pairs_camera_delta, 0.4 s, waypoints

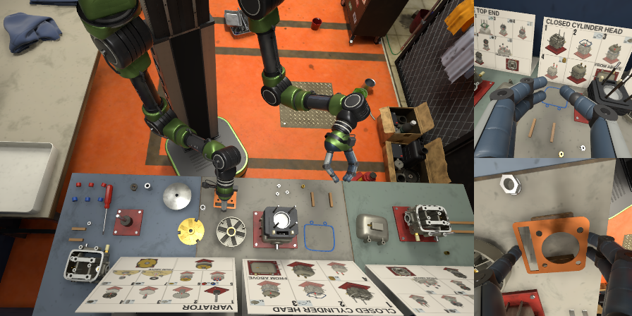R -47 153 1078, -4 39 92, 5 -92 39, 90, tips 0 -53 146, 12 53 146, -12 54 147. L 342 63 885, 10 100 1, -99 10 -8, 18, tips 0 18 146, 12 -17 147, -12 -17 146. Base. Camera 1080, 4 -41 -91

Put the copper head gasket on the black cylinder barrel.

R: position x=+0 y=+5 z=+12 grip=-15 thumb thumb_x=+0 thumb_y=+5 thumb_z=+0 index index_x=+0 index_y=-3 index_z=+0 middle middle_x=+0 middle_y=-3 middle_z=+0 | L: position x=+0 y=+0 z=+0 rotation rx=+0.0 ry=+0.1 rz=+0.0 grip=-1 thumb thumb_x=+0 thumb_y=+0 thumb_z=+0 index index_x=+0 index_y=+0 index_z=+0 middle middle_x=+0 middle_y=+0 middle_z=+0 | base forward=+0 left=+0 turn_left=+0.0
